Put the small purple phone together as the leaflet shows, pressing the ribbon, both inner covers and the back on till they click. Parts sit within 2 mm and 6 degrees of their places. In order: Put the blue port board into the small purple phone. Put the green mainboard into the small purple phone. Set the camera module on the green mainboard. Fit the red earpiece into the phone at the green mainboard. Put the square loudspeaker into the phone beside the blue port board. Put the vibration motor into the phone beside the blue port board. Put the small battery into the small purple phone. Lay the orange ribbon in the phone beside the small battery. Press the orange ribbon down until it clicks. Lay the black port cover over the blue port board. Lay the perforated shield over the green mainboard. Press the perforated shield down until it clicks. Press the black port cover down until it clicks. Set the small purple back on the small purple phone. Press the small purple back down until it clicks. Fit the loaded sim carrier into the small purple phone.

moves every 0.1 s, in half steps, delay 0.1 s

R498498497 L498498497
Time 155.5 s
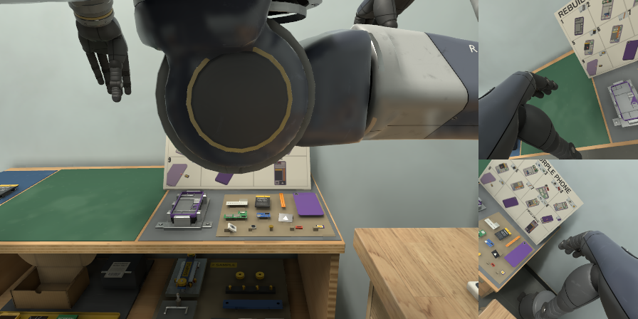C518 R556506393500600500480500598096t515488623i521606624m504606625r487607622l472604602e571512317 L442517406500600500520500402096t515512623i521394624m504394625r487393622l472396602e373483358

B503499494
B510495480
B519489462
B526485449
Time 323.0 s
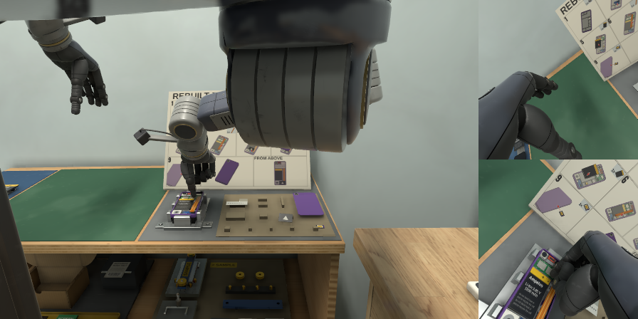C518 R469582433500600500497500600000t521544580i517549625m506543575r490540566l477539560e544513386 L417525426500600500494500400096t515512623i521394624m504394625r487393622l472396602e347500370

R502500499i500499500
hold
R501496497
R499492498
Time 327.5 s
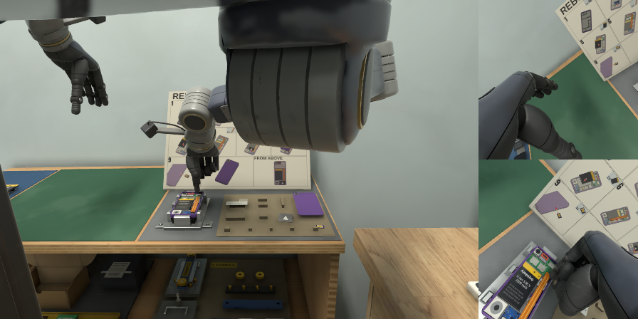C518 R472578431500600500485500599000t521544580i518546624m506543575r490540566l477539560e549511383 L417525426500600500494500400096t515512623i521394624m504394625r487393622l472396602e347500370

R508480476500474500500
R506486479500474500500i500502501
R503492486500480500500
R502496492500488500500
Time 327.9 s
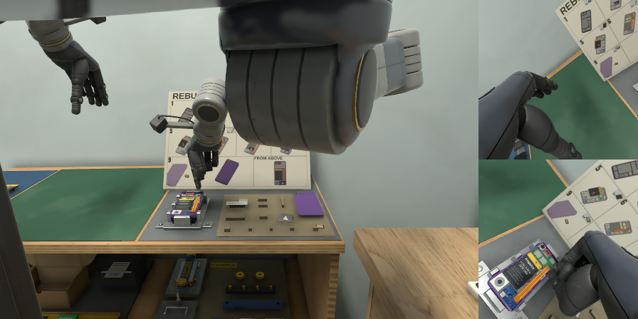C518 R473574427500600500466500594000t521544580i518546624m506543575r490540566l477539560e556507379 L417525426500600500494500400096t515512623i521394624m504394625r487393622l472396602e347500370

hold
hold
R499502496500510500500
R498506494500520500500e488502511
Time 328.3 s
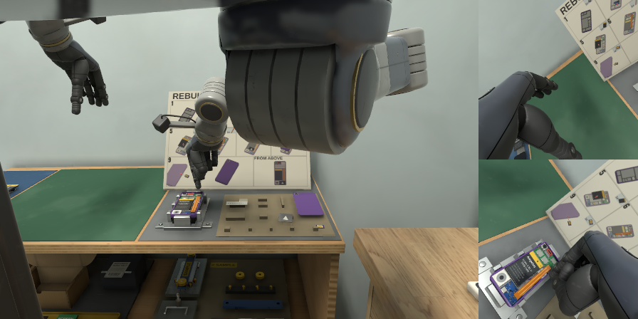C518 R473574426500600500464500593000t521544580i518547624m506543575r490540566l477539560e557507378 L417525426500600500494500400096t515512623i521394624m504394625r487393622l472396602e347500370

R496512491500526500500
R496518491500528500500
R495520489500528500500
R495520489502528499500
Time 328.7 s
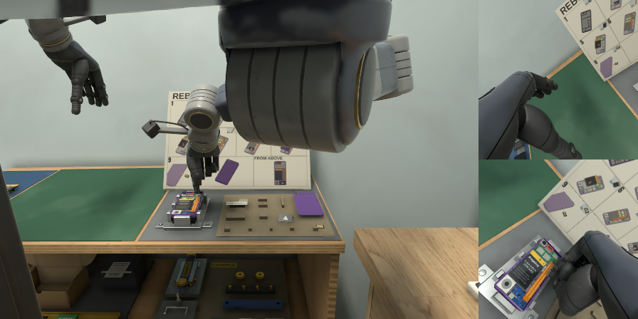C518 R472577425500600500483500599000t521544580i518547624m506543575r490540566l477539560e554509380 L417525426500600500494500400096t515512623i521394624m504394625r487393622l472396602e347500370

R495518489500528500500
R497512492500526500500e474510515
R498506494500518500500
R499502496500510500500
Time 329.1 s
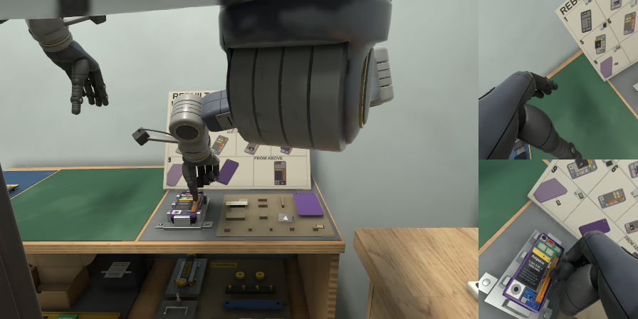C518 R471581423500600500503500600000t521544580i518547624m506543575r490540566l477539560e548513384 L417525426500600500494500400096t515512623i521394624m504394625r487393622l472396602e347500370

R501504497
R502506499
R502508499
R502508499
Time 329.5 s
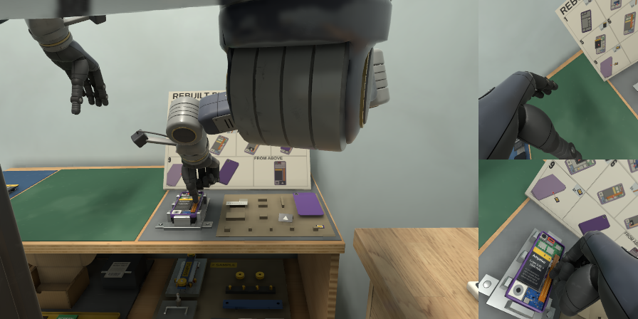C518 R471582423500600500506500600000t521544580i518547624m506543575r490540566l477539560e547514384 L417525426500600500494500400096t515512623i521394624m504394625r487393622l472396602e347500370

R501512497i499501500
R501516497i499502501
R501522494
R501526494i499503501
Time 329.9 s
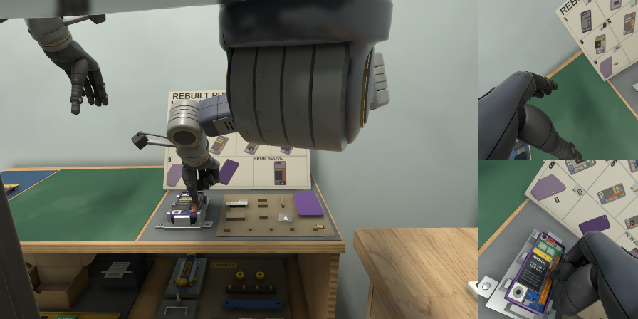C518 R471583424499600501506499600000t521544580i518544623m506543575r490540566l477539560e547515384 L417525426500600500494500400096t515512623i521394624m504394625r487393622l472396602e347500370

R502528492i499505502
R501530490
Ri498508503
hold
R499522488i498509503
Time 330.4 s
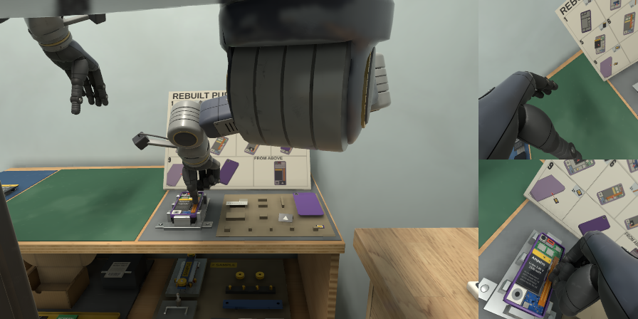C518 R471583424499600502506498600000t521544580i518542622m506543575r490540566l477539560e547516384 L417525426500600500494500400096t515512623i521394624m504394625r487393622l472396602e347500370

R499512488i498510503
R501504490i498511503e495490503
R502494492i498511503e497488502
R504486495i498512504
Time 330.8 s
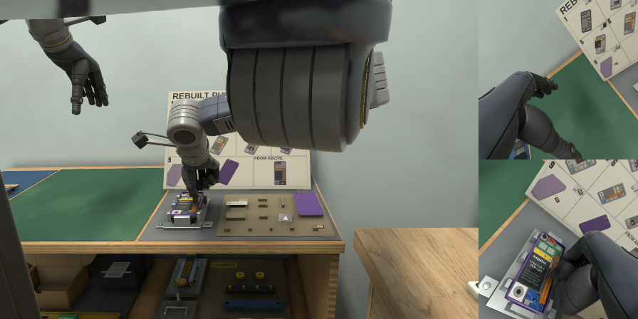C518 R471582423499600500506500600000t521544580i517548624m506543575r490540566l477539560e547515384 L417525426500600500494500400096t515512623i521394624m504394625r487393622l472396602e347500370

R509482496500498500500i499504502
R526480492500490500500i500498500
R546482486502482499500i501493498
R565492483500480500500i501493498e572478450
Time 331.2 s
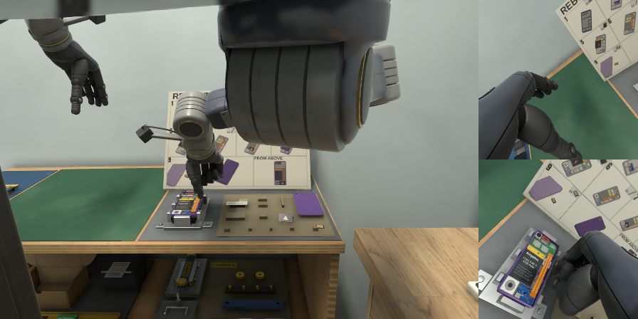C518 R475579423500600500500500600000t521544580i516554626m506543575r490540566l477539560e550512382 L417525426500600500494500400096t515512623i521394624m504394625r487393622l472396602e347499370

R578502480500480500500e578480436
R582504479500478500500e579482424
R580504480500478500500e568484421
R568504484500480500500e552482430
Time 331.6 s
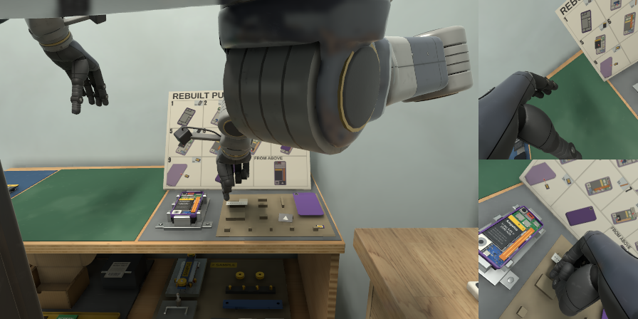C518 R492579418500600500484500599000t521544580i517548625m506543575r490540566l477539560e567508369 L417525426500600500494500400096t515512623i521394624m504394625r487393622l472396602e347499370

R552504487500482500500e539480443
R532502491500486500500e523482463
R518500495500490500500e511486481
R508500497e504496492
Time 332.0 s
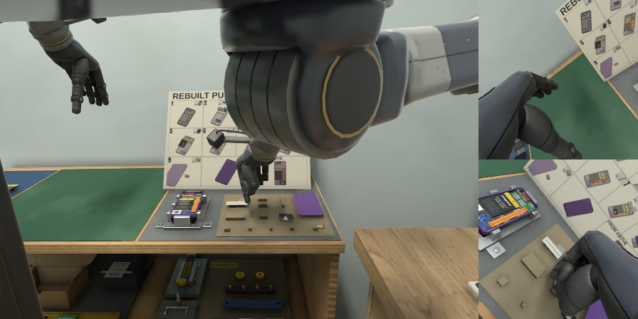C518 R502580416500600500472500596000t521544580i517548625m506543575r490540566l477539560e576504356 L417525426500600500494500400096t515512623i521394624m504394625r487393622l472396602e347500370

Re502500499
hold
hold
R516502494
R534502494
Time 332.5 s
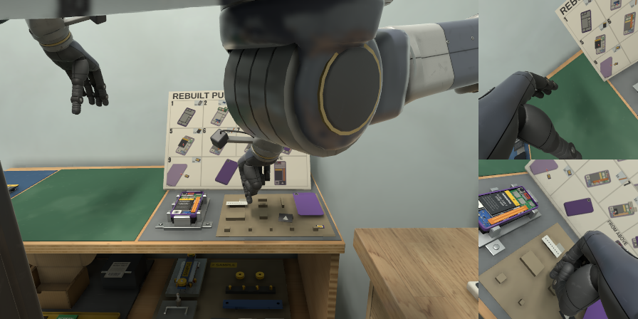C518 R503580416500600500471500596000t521544580i517548625m506543575r490540566l477539560e577503354 L417525426500600500494500400096t515512623i521394624m504394625r487393622l472396602e347500370

R555504490e519480456
R570508487e521476445
R566510487e517480450
R554510491
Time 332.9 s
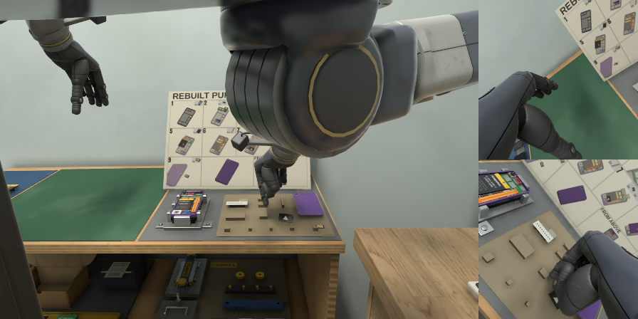C518 R514581414500600500471500596000t521544580i517548625m506543575r490540566l477539560e581500345 L417525426500600500494500400096t515512623i521394624m504394625r487393622l472396602e347500370

R534508494
R517504496
hold
hold
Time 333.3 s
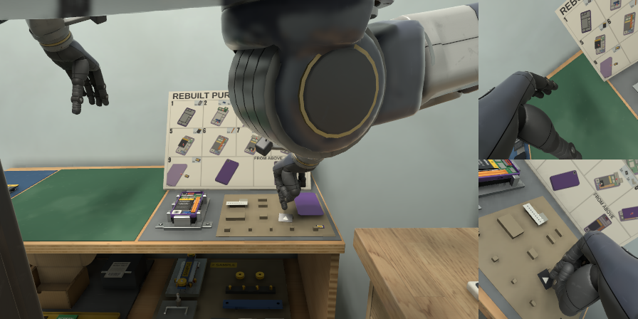C518 R523583413500600500471500596000t521544580i517548625m506543575r490540566l477539560e582498339 L417525426500600500494500400096t515512623i521394624m504394625r487393622l472396602e347500370

R499498498
hold
R500500500
R503504505
R505510511
R506514516
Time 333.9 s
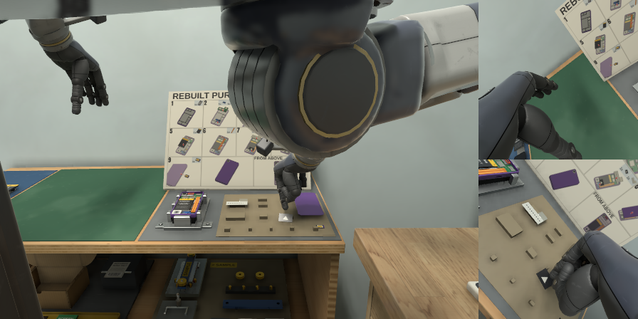C518 R523583414500600500471500596000t521544580i517548625m506543575r490540566l477539560e582498339 L417525426500600500494500400096t515512623i521394624m504394625r487393622l472396602e347500370

R507514517
R503510512
R501504504
R500504500
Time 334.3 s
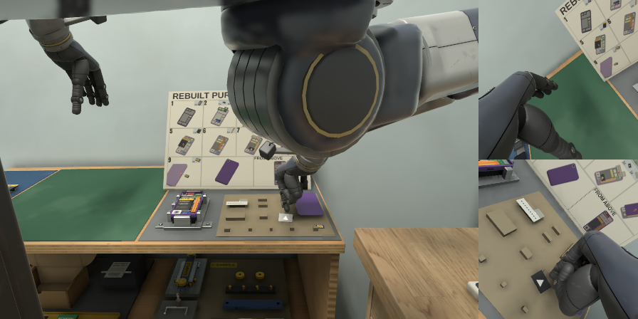C518 R525586417500600500471500596000t521544580i517548625m506543575r490540566l477539560e582500342 L417525426500600500494500400096t515512623i521394624m504394625r487393622l472396602e347500370

R501506497
R499504491
R497500488
R496500486
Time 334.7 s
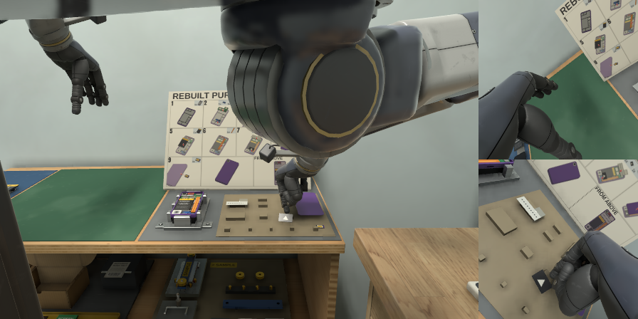C518 R525587417500600500471500596000t521544580i517548625m506543575r490540566l477539560e582501341 L417525426500600500494500400096t515512623i521394624m504394625r487393622l472396602e347500370

R497500485
R496500483
R496500486
R496496491
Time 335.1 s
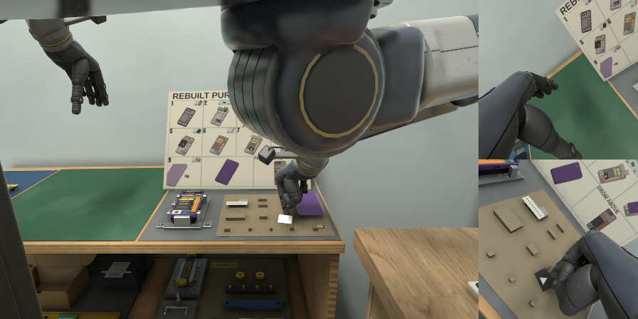C518 R524587414500600500471500596000t521544580i517548625m506543575r490540566l477539560e583502339 L417525426500600500494500400096t515512623i521394624m504394625r487393622l472396602e347500370

R498488494e496480505
R499476491e496472501
R496468486
R497478488
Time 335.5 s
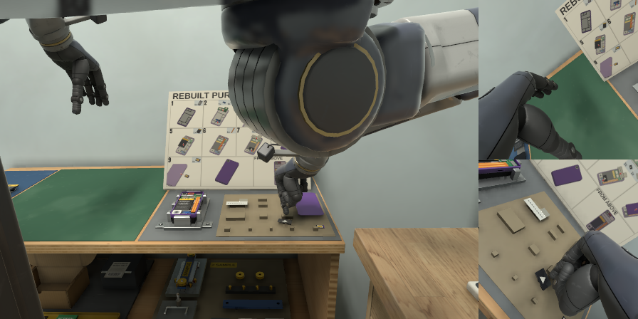C518 R524585413500600500471500596000t521544580i517548625m506543575r490540566l477539560e583499339 L417525426500600500494500400096t515512623i521394624m504394625r487393622l472396602e347500370

hold
hold
R499500498
R499502498
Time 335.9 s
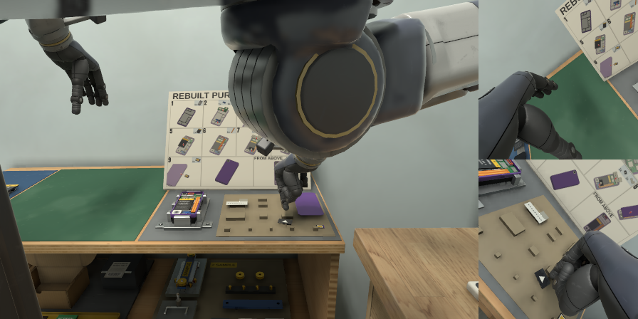C518 R523582411500600500471500596000t521544580i517548625m506543575r490540566l477539560e583497337 L417525426500600500494500400096t515512623i521394624m504394625r487393622l472396602e347500370

R498514497
R498526497
R501522497
R501512497
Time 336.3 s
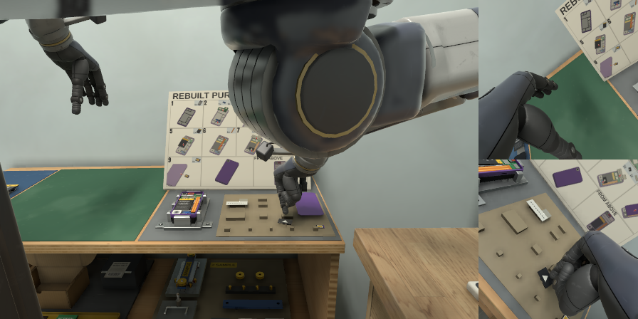C518 R523586411500600500471500596000t521544580i517548625m506543575r490540566l477539560e583501338 L417525426500600500494500400096t515512623i521394624m504394625r487393622l472396602e347500370

R499508498
R499508498
R499508498
R501506497
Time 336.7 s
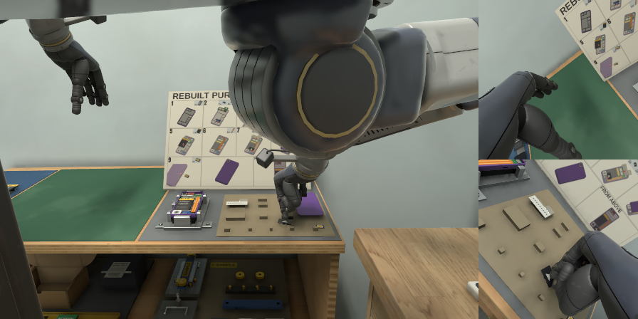C518 R523588411500600500471500596000t521544580i517548625m506543575r490540566l477539560e583504338 L417525426500600500494500400096t515512623i521394624m504394625r487393622l472396602e347500370

R500504493
R498504489
R499504484
R501502483
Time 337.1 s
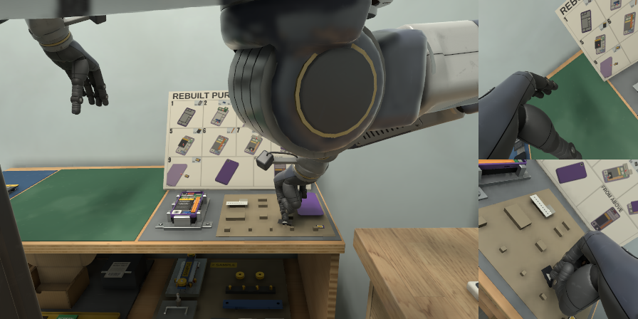C518 R523589410500600500471500596000t521544580i517547624m506543575r490540566l477539560e584505337 L417525426500600500494500400096t515512623i521394624m504394625r487393622l472396602e347500370

R499502484
R498502487
R500500493
R502496499
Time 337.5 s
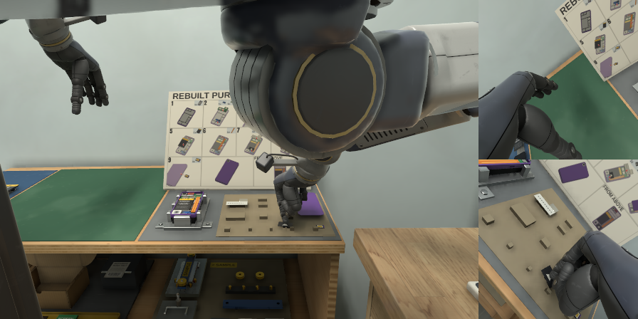C518 R523589408500600500471500596000t521544580i517547624m506543575r490540566l477539560e584505335 L417525426500600500494500400096t515512623i521394624m504394625r487393622l472396602e347500370

R501486502i500502501
R500474500e494464509
R498472497i499500500e494464506
R498476497i500499500e495474503
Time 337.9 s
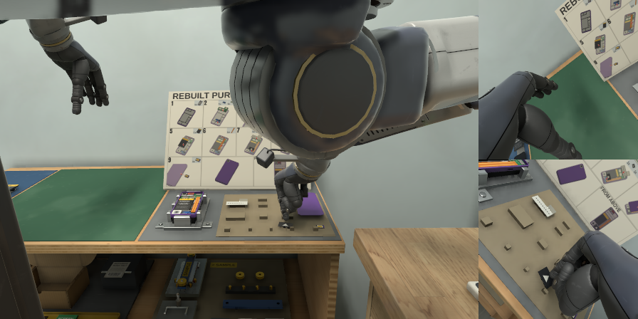C518 R523586408500600500471500596000t521544580i517548625m506543575r490540566l477539560e584501335 L417525426500600500494500400096t515512623i521394624m504394625r487393622l472396602e347500370

R499486498e498488501
Re498498504
hold
hold
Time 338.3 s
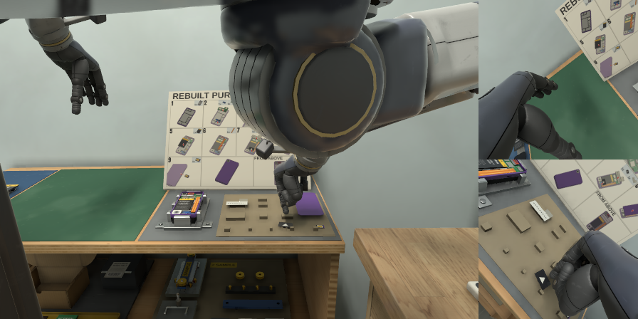C518 R523583408500600500471500596000t521544580i517547624m506543575r490540566l477539560e583498335 L417525426500600500494500400096t515512623i521394624m504394625r487393622l472396602e347500370

Ri500501500
Rt500501508i499509503
Rt498492529i497528505
Rt495468542i497545502l501500500
Rt495449533i499546497
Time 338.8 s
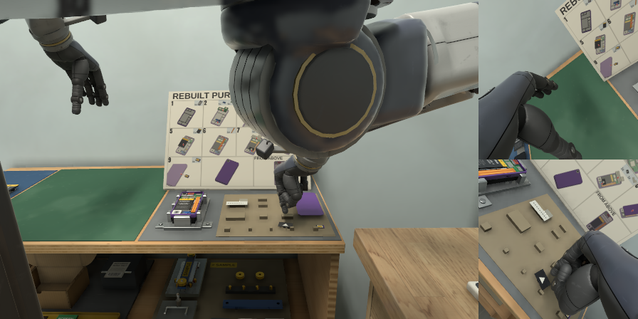C518 R523583408500600500471500596000t521544592i516559627m506543575r490540566l477539560e583498335 L417525426500600500494500400096t515512623i521394624m504394625r487393622l472396602e347500370

Rt496454514i500531495l501500500
Rt499472500i501514496
Rt499489498
hold
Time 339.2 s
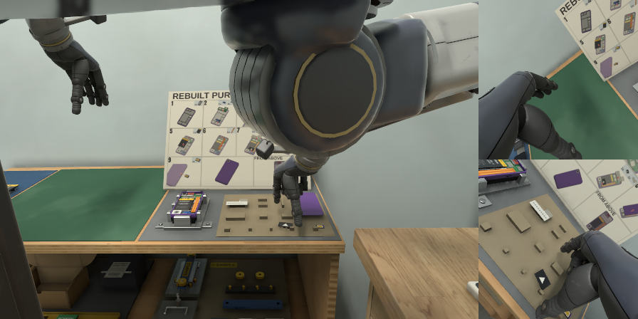C518 R523583408500600500471500596067t515492624i515604624m506543575r490540566l478539560e583498335 L417525426500600500494500400096t515512623i521394624m504394625r487393622l472396602e347500370

Ri500501500
hold
hold
Re502504499
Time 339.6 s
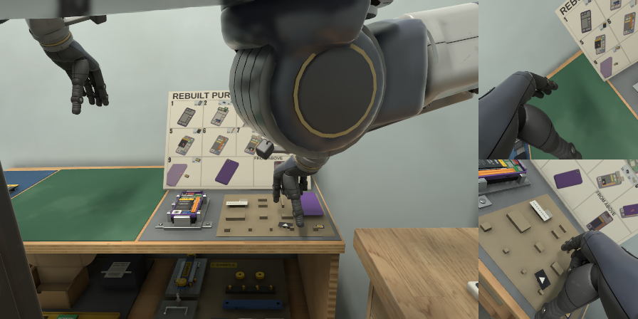C518 R523583408500600500471500596072t515488623i515606624m506543575r490540566l478539560e583498335 L417525426500600500494500400096t515512623i521394624m504394625r487393622l472396602e347500370

Re507530488
Re510556479
Re507564478
Re503568479
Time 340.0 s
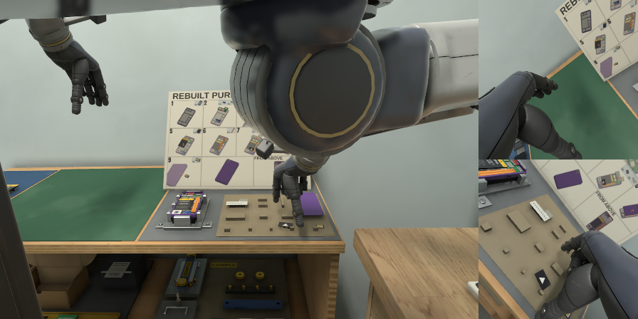C518 R523583408500600500471500596072t515488623i515606624m506543575r490540566l478539560e585504332 L417525426500600500494500400096t515512623i521394624m504394625r487393622l472396602e347500370

Re498572479
Re496572479
Re491574479
R499498498500498500500t500508501i500497501e488570482
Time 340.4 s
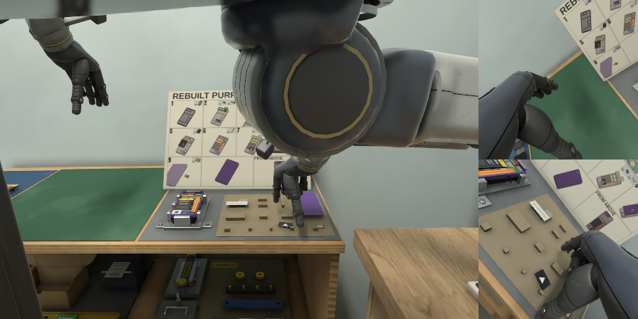C518 R523583408500600500471500596072t515488623i515606624m506543575r490540566l478539560e585520327 L417525426500600500494500400096t515512623i521394624m504394625r487393622l472396602e347500370

R499500498500490500500t500515502i500489502e493536490
R501502497500480500500t500515499i500489501e501498497
R499502498500472500500t500512494i500487498
R499504498500468500500t500511487i499489491
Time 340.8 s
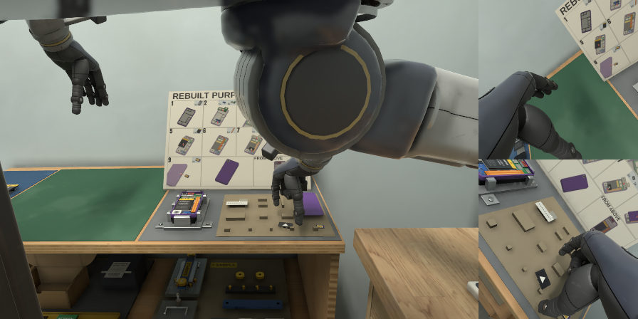C518 R523583408500600500461500592050t515503624i515594625m506543575r490540566l478539560e583528324 L417525426500600500494500400096t515512623i521394624m504394625r487393622l472396602e347500370

R499504498500468500500t501511485i501486483
R499504498500468500500t501510488i501489485
R497504499500466500500t501506494i502490492
R496504498500466500500t501506498i500497498
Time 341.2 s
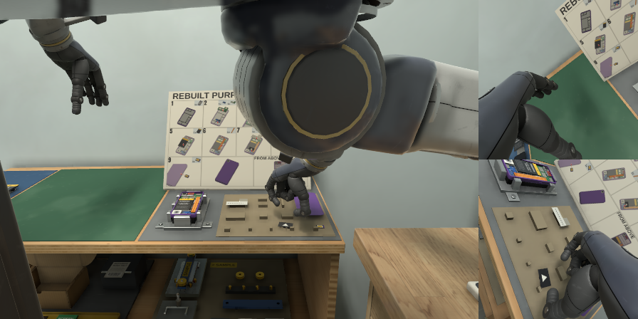C518 R523584408500600499439501579028t516517608i516577608m506543575r490540566l478539560e584525325 L417525426500600500494500400096t515512623i521394624m504394625r487393622l472396602e347500370

R498504497500468500500t500502499
R499506498500468500500t500507498i500495498m500500499r500500499l501500499
R499506498500466500500t500500499i500497500m500500499l501500500e497508517
R498506497500466500500t500503499i501494498
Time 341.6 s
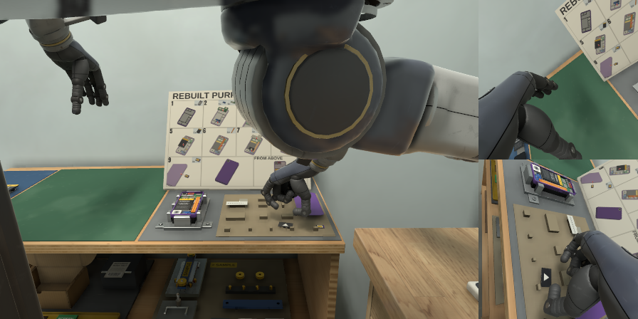C518 R522586408500600499421501562019t516523606i517572607m506543574r490540566l479539559e583526327 L417525426500600500494500400096t515512623i521394624m504394625r487393622l472396602e347500370

R499504498500468500500t501512497i502487495m500500497r500501498l500501498
R499502498500470500500t500500501i500501501m500500501r500500501l500500501
R499500498502478499500r500500501l500500501
R499500498500486500500
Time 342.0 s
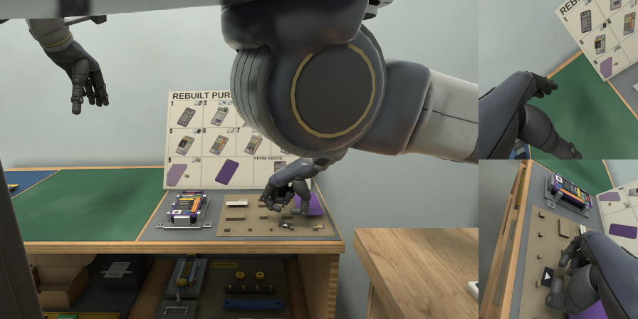C518 R522587408500600499409501541012t517527605i518566606m506543573r490540566l479539559e582529332 L417525426500600500494500400096t515512623i521394624m504394625r487393622l472396602e347500370

R501500497500494500500
R501500497
hold
hold
R499508498
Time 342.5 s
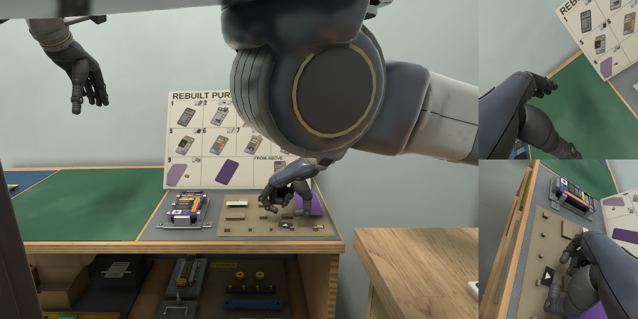C518 R522587408500600499407501537019t517523606i517571608m506543575r490540566l478539560e582529333 L417525426500600500494500400096t515512623i521394624m504394625r487393622l472396602e347500370

R499518498e499500506
R499522498e497504507
R499520498500498500500
R499516496
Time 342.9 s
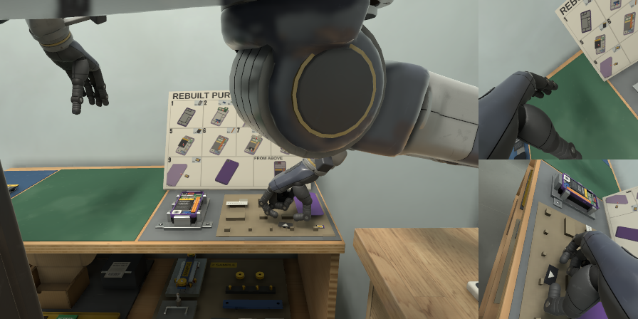C518 R522590408500600499407501538019t517523606i517571608m506543575r490540566l478539560e582530333 L417525426500600500494500400096t515512623i521394624m504394625r487393622l472396602e347500370

R501512497
R500508500
R499504498
hold
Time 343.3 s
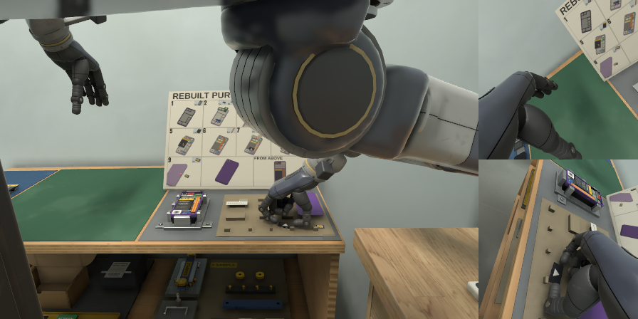C518 R522593408500600499407501537019t517523606i517571608m506543575r490540566l478539560e581532333 L417525426500600500494500400096t515512623i521394624m504394625r487393622l472396602e347500370

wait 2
Rt500501500i500499500
Rt500503499i500497499m500500498r500500498l500500499
Rt500503500i500496500m500500499r501500500l501500500
Rt500501500i500498500r501500500
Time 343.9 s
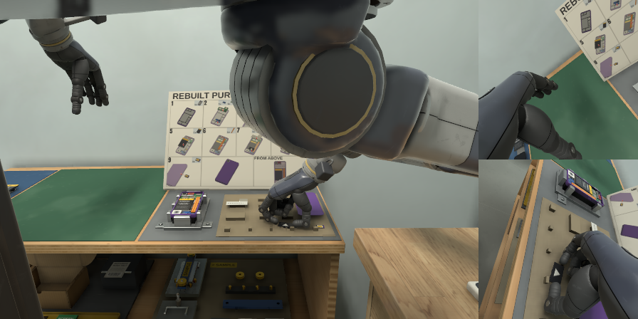C518 R522594408500600499407501537017t517524606i517569607m506543574r490540565l478539559e581532333 L417525426500600500494500400096t515512623i521394624m504394625r487393622l472396602e347500370

Rt501503499i501497499m500500498r500500498l500500498
Rt500499500i500499500m500500501r499500500l500501500
Rt500501499i500497499m501500500r499500499l500500499
Rt500502500i500496499m500500497r500500498l500501498
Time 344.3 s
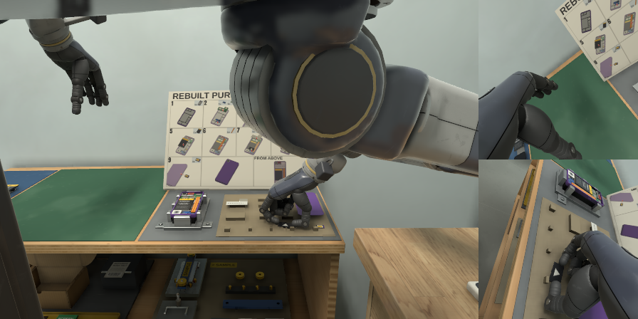C518 R522594408500600499407501537015t517525606i517567608m506543573r490540565l479539559e581532333 L417525426500600500494500400096t515512623i521394624m504394625r487393622l472396602e347500370

Rt501504499i501496499m500500497r500500497
Rt500504499m500500497r500500497l501500498
Ri501495499m500500497r500500497l501501498
Rm500500497l501501498
